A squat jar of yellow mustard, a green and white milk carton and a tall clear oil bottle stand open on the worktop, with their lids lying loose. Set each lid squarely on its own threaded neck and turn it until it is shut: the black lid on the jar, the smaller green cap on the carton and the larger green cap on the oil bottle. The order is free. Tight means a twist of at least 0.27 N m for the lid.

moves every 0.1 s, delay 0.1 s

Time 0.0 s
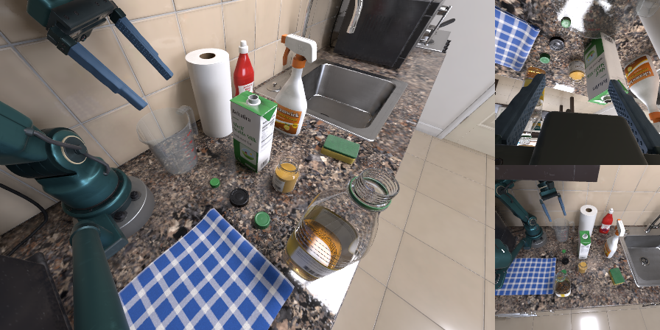C552 R462540318554584495523491597080

hold
R502504499502502502500
R506510497505505506500
R511518494509509511500
R515525491513513514500
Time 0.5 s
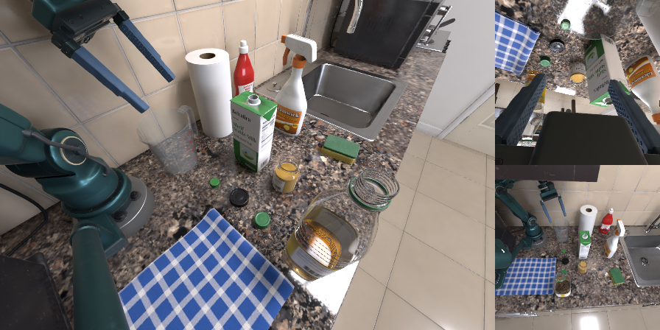C552 R464543317549587496527489596080

R519530489515516515500
R521533487516519514495
R526537485514519513500
R530541482512517511500
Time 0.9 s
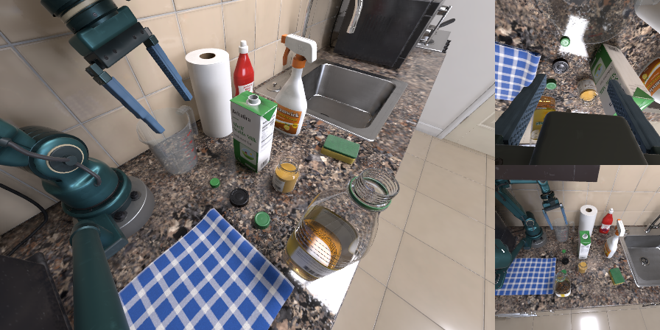C552 R470553314534594503546481586075

R537548478508512509493
R544555473503504506500
R548560470498495503500
R548561468494488502500
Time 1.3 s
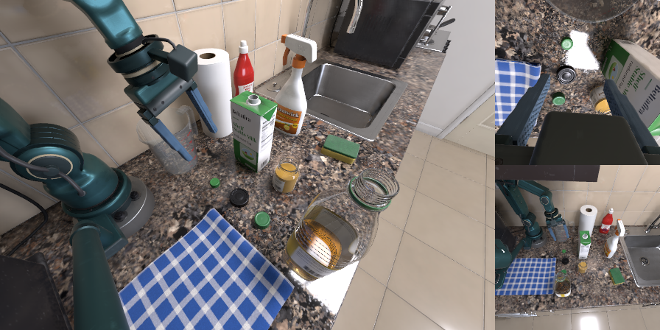C552 R484571306525597506554481582068

R542554471493485501500
R533543477493486501500
R522530484495489500500
R513517491
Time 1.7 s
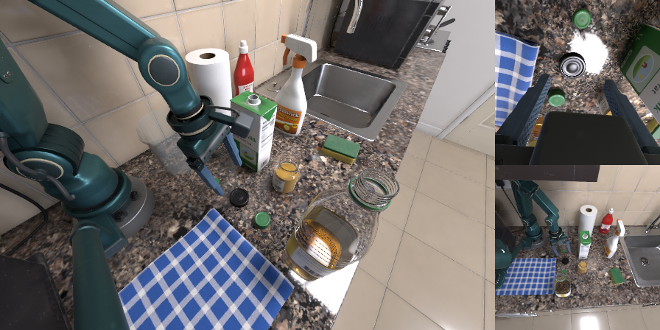C552 R494583299523597504543486589068

R506508496
hold
hold
hold
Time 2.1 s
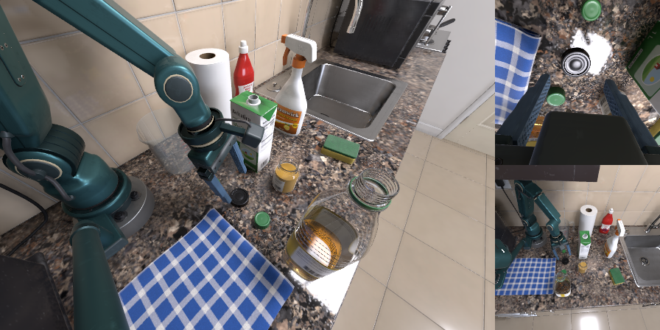C552 R495585298524597503540487591068

hold
R501505500499500504500
R501511500499500508500
R502519500498500515500
R502525500498499518500
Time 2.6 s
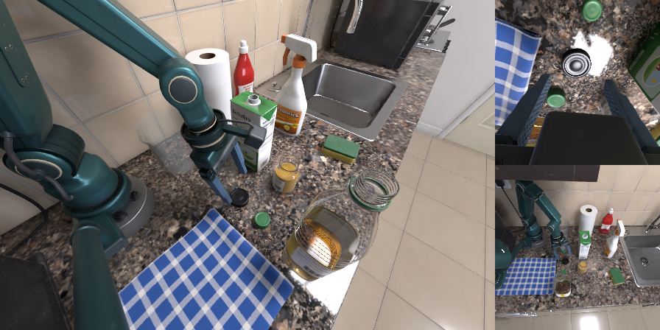C552 R496588298517599502541491591068

R502528500498500517500
R502529500498500513500
R501526500499500508500
R500523500
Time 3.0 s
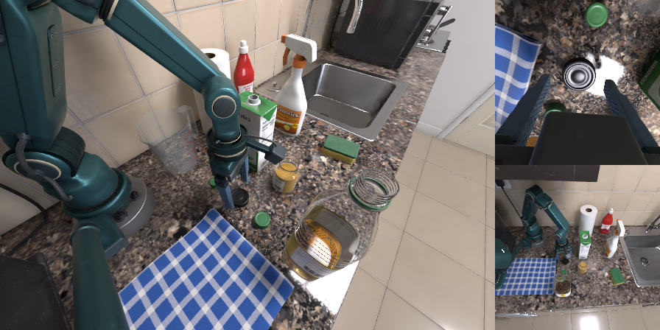C552 R496595298502600500541499591068

R500516500
R500510500
hold
hold
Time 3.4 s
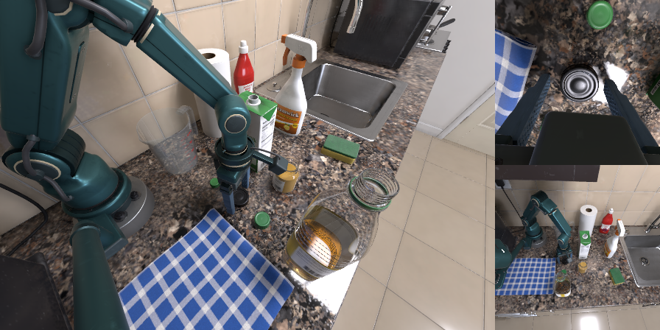C552 R496600298500600500541500591068

hold
R500500500500500500460
R500500500500500500460
R500500500500500500460
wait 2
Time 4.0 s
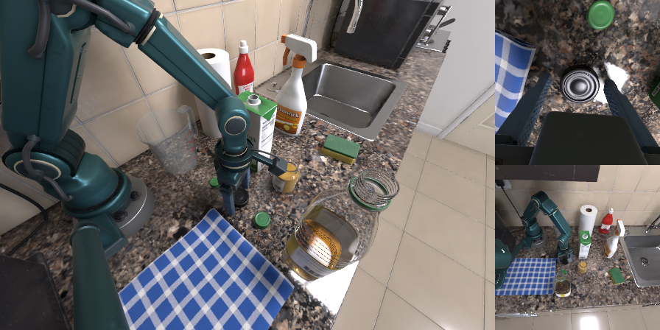C552 R496601298500600500541500591049

R500500500500500500460
R500500500500500500490
R500500500500500500490
R500500500500500500490
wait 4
R503491500500499497500
R507482501501499493500
R515470501502497486500
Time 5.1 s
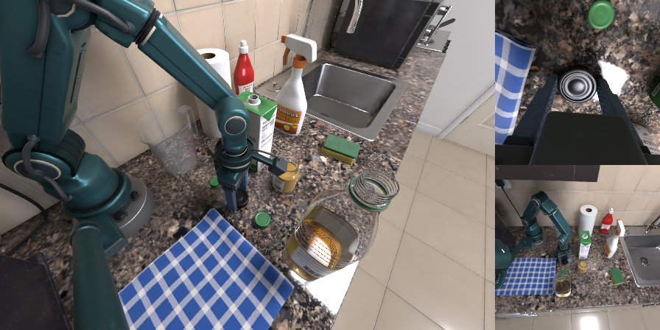C552 R497599298501600500541500591049

R522462502503496479500
R531452503504497477500
R537447504505499480500
R538451507504499490500
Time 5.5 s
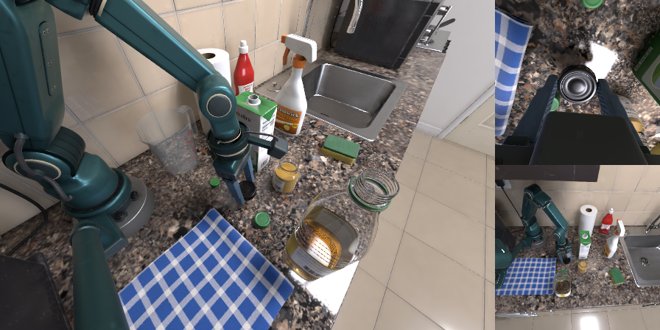C552 R505585299524597504536487592049

R534460510502498500500
R527472513498494508500
R520481516496491512500
R512488516495488512500
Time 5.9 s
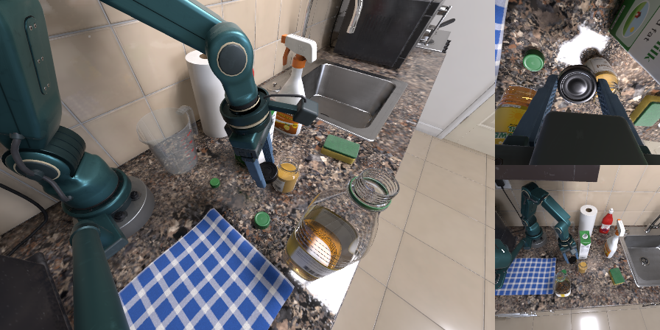C552 R514575303520598505533489594049

R507493515495487510500
R503497510496490507500
hold
hold
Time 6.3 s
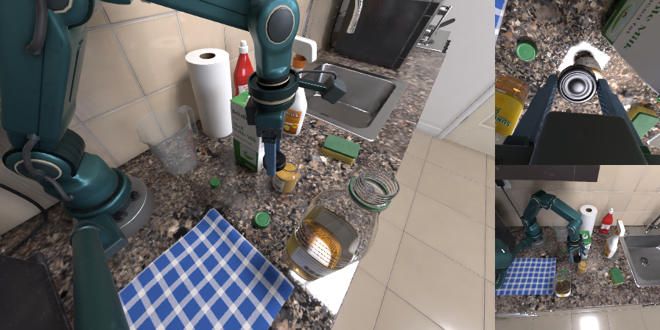C552 R516573306511599502523495597049

hold
hold
hold
R506502502500500501500
R513505504500500502500
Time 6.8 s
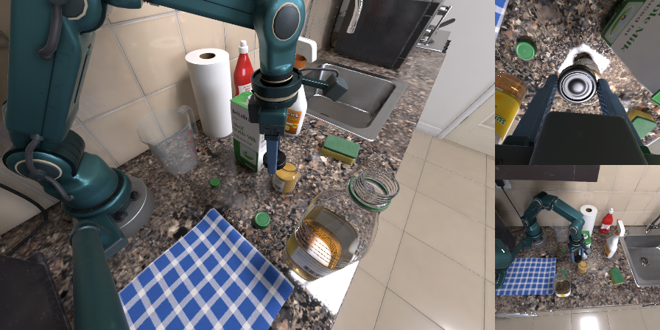C552 R516573307510599502522496597049

R520509507499500504500
R523511508499500505500
R523511508499500505500
R519510507499500504500
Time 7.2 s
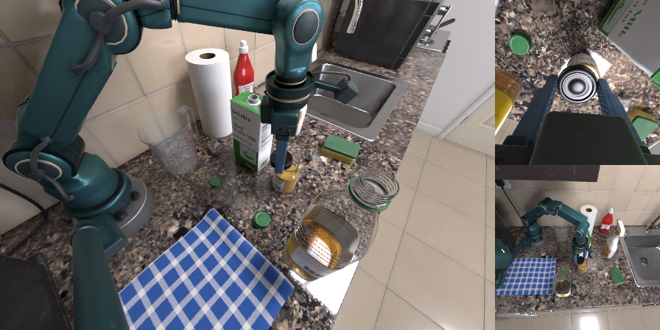C552 R523576309505600501522498598049

R512508504
R506507502500500501500
R503506501500500501500
R501506501
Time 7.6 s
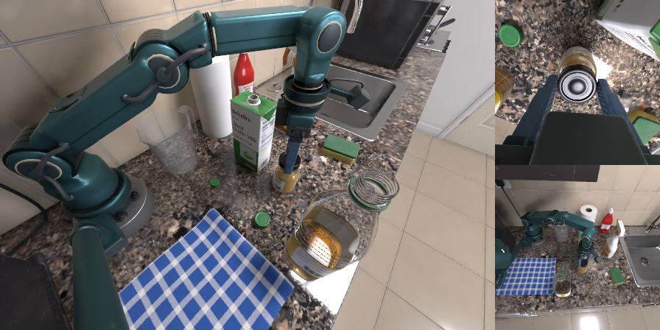C552 R526578310502600500522499598049

R501507500500500501500
R500508500
hold
hold
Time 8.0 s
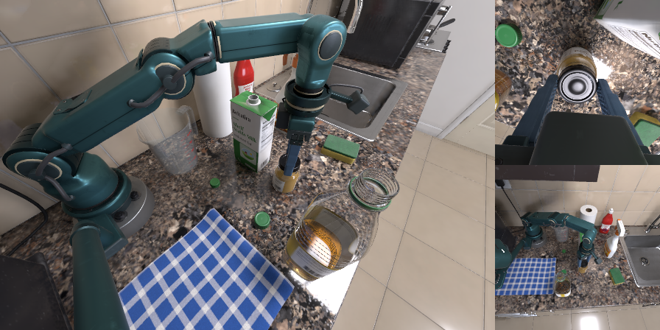C552 R526581310501600500522499598049

hold
hold
hold
R500503500500510500500
R500504500500521500500
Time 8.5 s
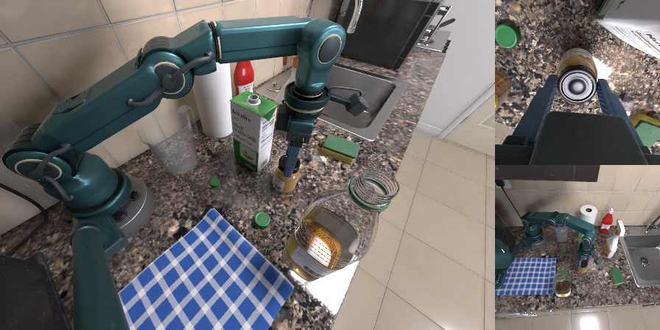C552 R526581310501600500522499598049

R500505501500537500500
R501505501500551500500
R501505501501563500500
R500505501501571501500
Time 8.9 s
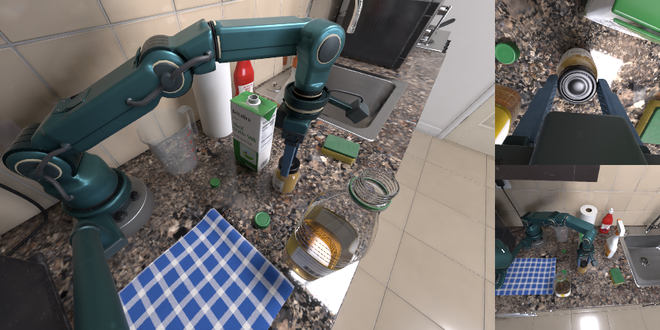C552 R526581310501600500557499582049

R500505501501576500500
R500505501501579500500
R500505501501580500500
R500505501502580501500
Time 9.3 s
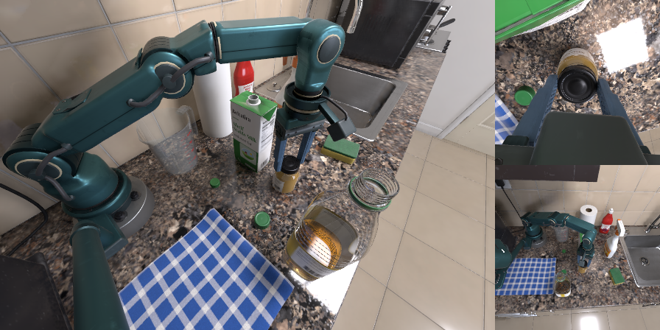C552 R526581310502600500600498507049

R500505501502579501500
R500505501502579500500
R499505501501580500500
R499505501501580500500
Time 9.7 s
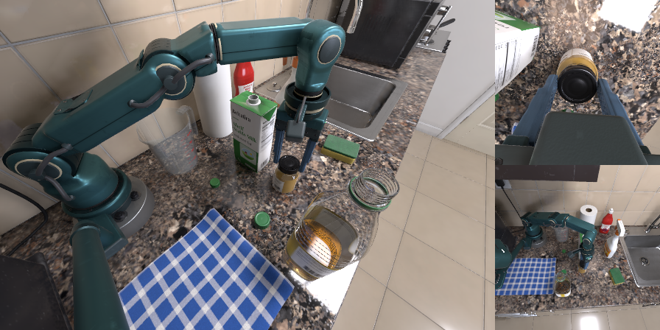C552 R526581310502600500579498438049

R499505501502580501500
R500505501502580501500
R500507501502580501500
R500508502502579500500
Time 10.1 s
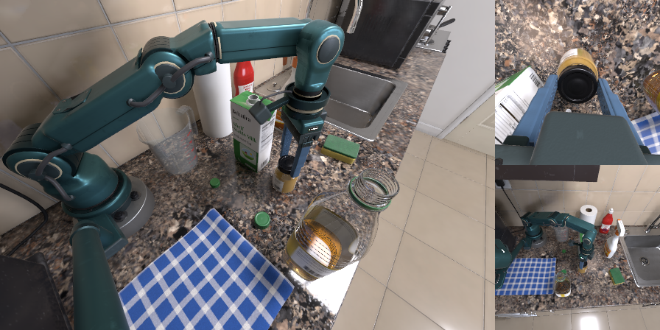C552 R526581310501600499496499400049

R499510502502577500500
R499511502502575500500
R500512502502568500500
R500513502502561500500
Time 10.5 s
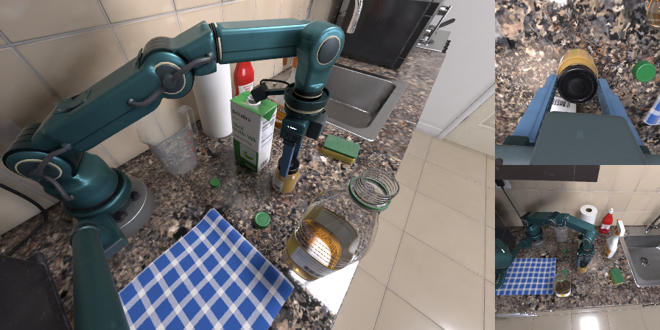C552 R526581309502600499432500426049

R500512502502552501500
R499512502502545501500
R499512503502538501500
R499512503501532501500
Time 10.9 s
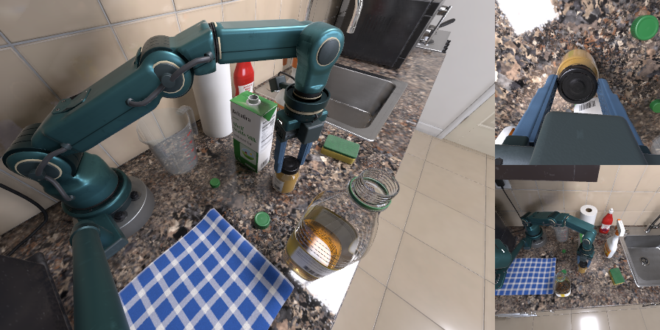C552 R526582309502600499404502473049

R500512502501528501500
R500512502501525501500
R500512502501524501500
R500511502501521501500
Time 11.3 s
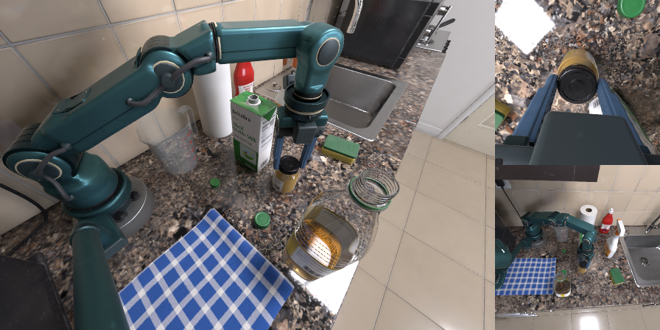C552 R526582310502600500400502505049

R500506502
R500501501501505501500
R500500501500494501500
R500499501500484501500
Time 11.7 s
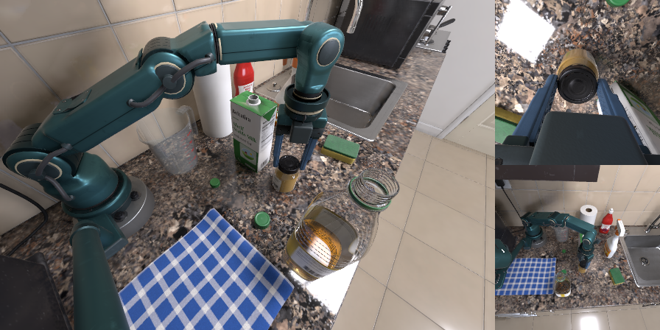C552 R526582310501600500401501515049

R499499501500478500500
R499500500500477500500
R499503500
R500507500500494500500
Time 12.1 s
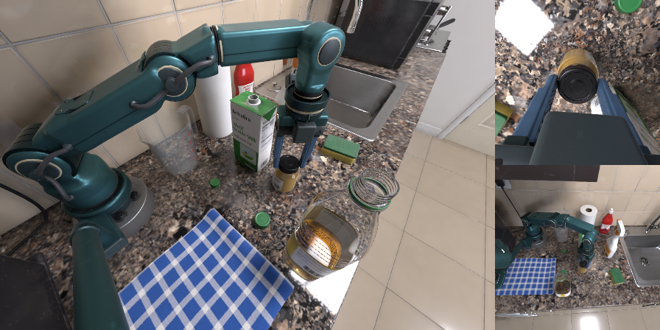C552 R526582310501600500400501494049

R500509500500505501500
R500511500500512501500
R500511500500515501500
R499512500500517501500
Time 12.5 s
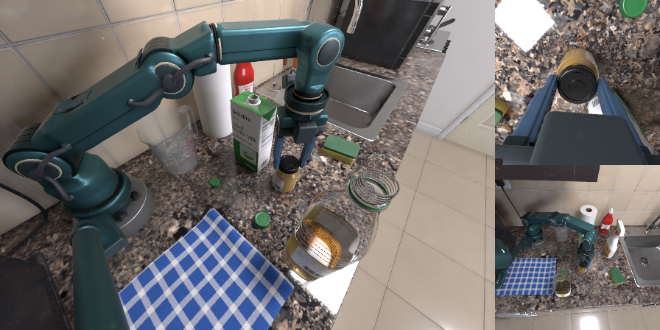C552 R526582310502600500400502497049

R499512500500518501500
R499512500501517501500
R500512501501513501500
hold
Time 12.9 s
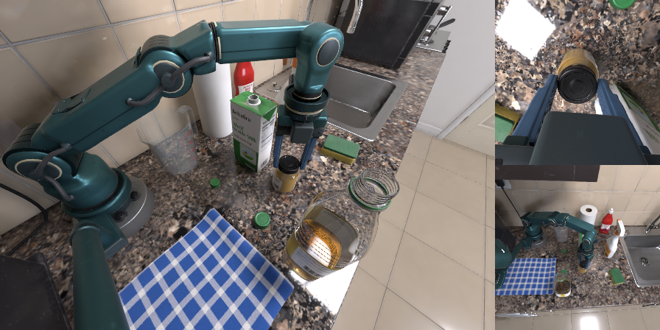C552 R526582310502600500401502515049

R500511501
hold
R500511501500502501500
hold
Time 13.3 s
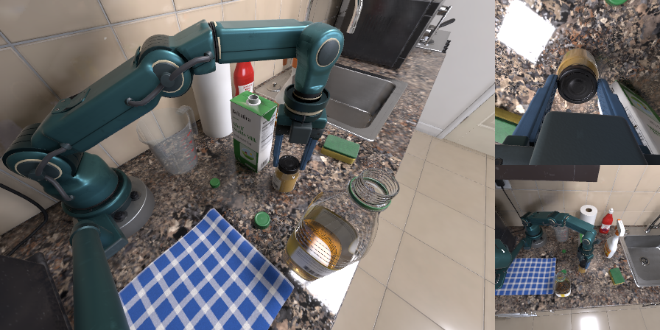C552 R526582310502600500402502518049

hold
R500506501
R500502501
R500500501
R500500501500501501519
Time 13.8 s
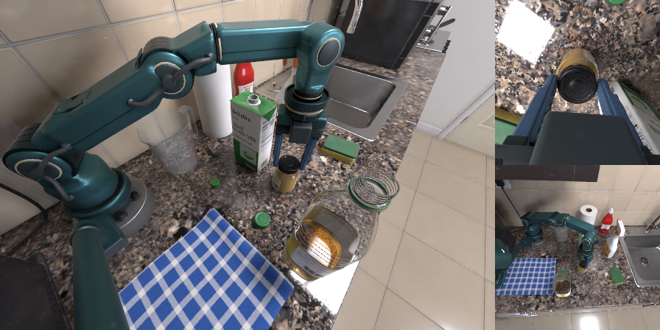C552 R526582310501600500402501518049

hold
hold
hold
hold
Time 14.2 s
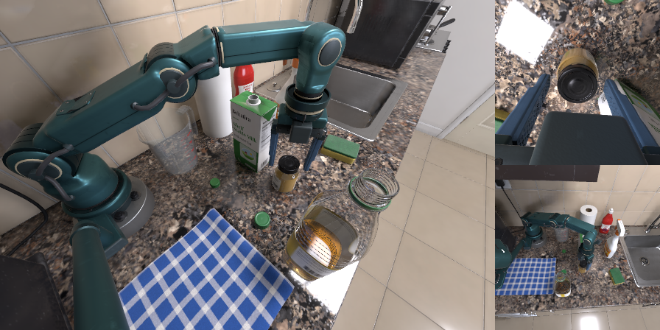C552 R526582310501600500402501519068

hold
R499493498501497499500
R499485496501492498500
R496479492501484496500
R494476489501478494500
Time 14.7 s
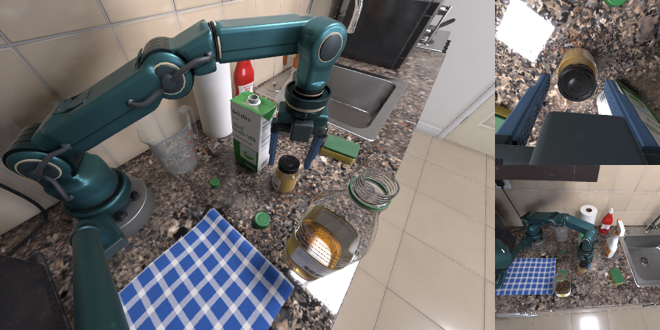C552 R525577309503600501400503509068

R490479487501473493500
R488483486500470492500
R486488486499467491500
R485492486497464490500
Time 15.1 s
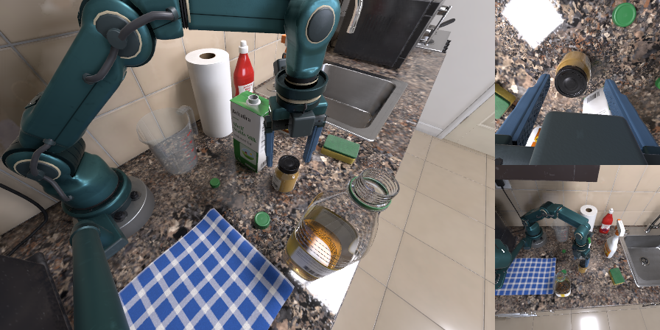C552 R522572304511599504403512477068

R483496487495460489500
R480499488493456489494
R477502488490450489500
R474504489487444489492
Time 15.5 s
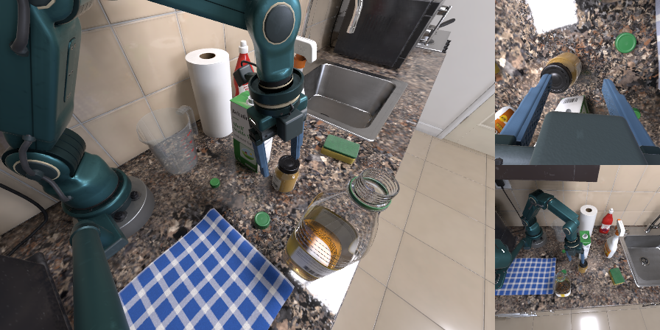C552 R517571301521598505422519441062

R471506491485439491500
R468507494483436493494
R466509498481433496500
R464510502480430498494
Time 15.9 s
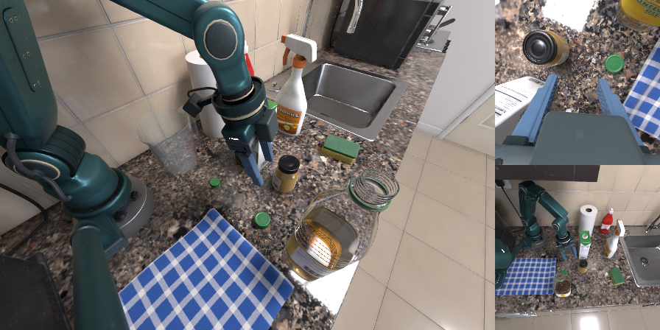C552 R508573299527596504477511403050

R463512507479427500500
R462513511480426501500
R461515514481425502500
R461515515482425502500
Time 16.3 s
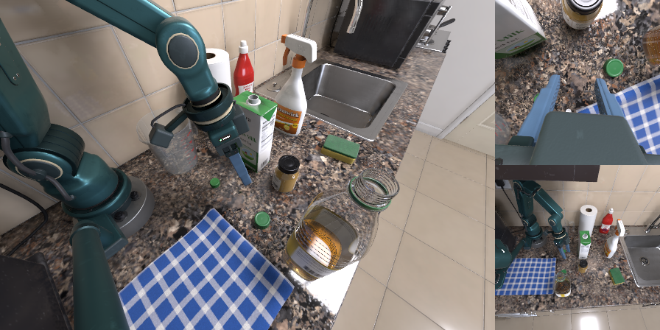C552 R497577302524597503552490415044

R461516516484426502500
R463516516486429502500
R467515514489437502500
R471513512491446502500
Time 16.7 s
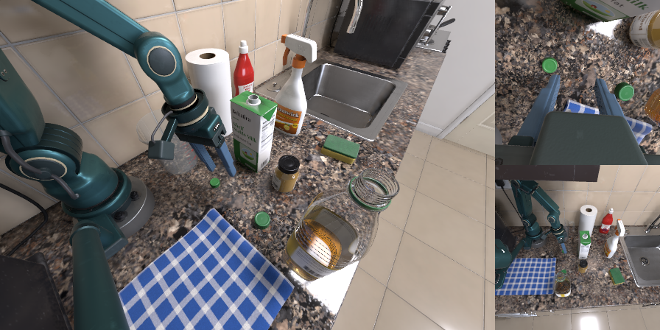C552 R485582306520598504596482477044

R478510509494459502500
R484507507496470501500
R490504504498482501500
hold
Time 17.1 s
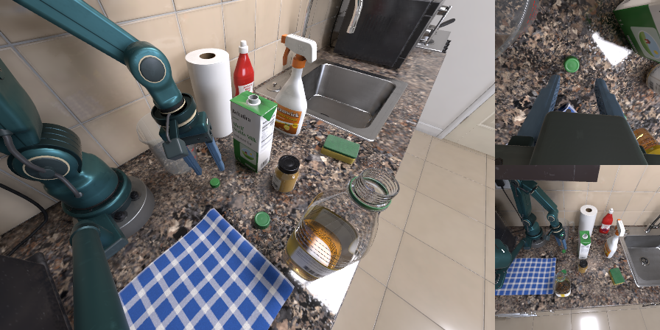C552 R479585309517598506597482515044

hold
hold
hold
hold
R501509501499500504500
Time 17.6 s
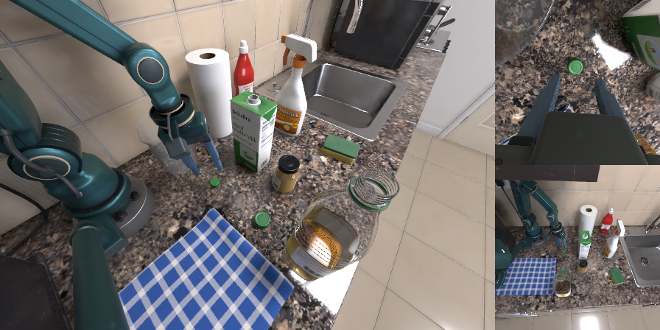C552 R479585309516599506597483518044

R503519502497500508500
R504530503495500512500
R504536503495500514500
R503535502496500511500
